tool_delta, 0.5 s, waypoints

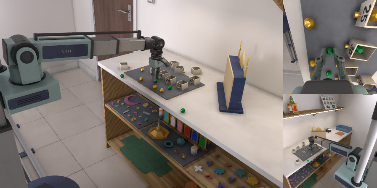R 92 764 1561, 0 100 0, 70 0 71, 22. Base. Camera 801, 0 49 87, 100 -1 0

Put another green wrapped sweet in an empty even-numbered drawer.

R461534449500500500496 B500500500
